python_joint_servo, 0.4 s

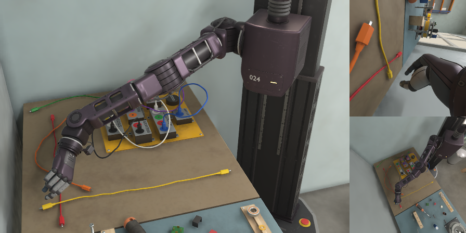R joints 88 6 122 40 -44 -46 -157, 742 -361 50, 65 -45 -61, 58 81 3, 9, tips 13 24 105, 13 54 106, 5 36 62, -8 34 55, -18 33 50. Torso joints 569. Base. Camera 1316 340 829, -73 -41 -55, -48 88 -1
arm.servo_j([1.540, 0.109, 2.134, 0.690, -0.768, -0.800, -2.732])
arm.gripper.move(0.009)
arm.move_thumb(0.013, 0.024, 0.105)
arm.move_index(0.013, 0.054, 0.106)
arm.move_middle(0.005, 0.036, 0.062)
arm.move_ring(-0.008, 0.034, 0.055)
arm.move_little(-0.018, 0.033, 0.050)
torso.move(0.569)
base.move(0.000, 0.000, 0.000)

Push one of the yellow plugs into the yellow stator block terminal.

arm.servo_j([1.531, 0.114, 2.134, 0.680, -0.763, -0.797, -2.734])
arm.move_middle(0.005, 0.036, 0.063)
arm.move_ring(-0.009, 0.034, 0.056)
